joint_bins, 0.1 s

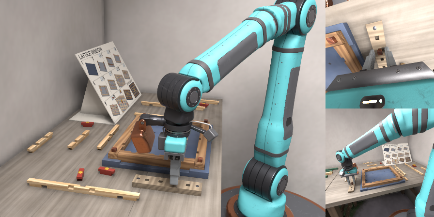R joints -47 -6 120 0 67 53, 401 369 837, 0 0 -100, 9 100 0, 28. Camera 398 1089 1264, 5 -95 -32, -100 -7 4

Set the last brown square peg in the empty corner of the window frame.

128 128 128 128 128 128 0
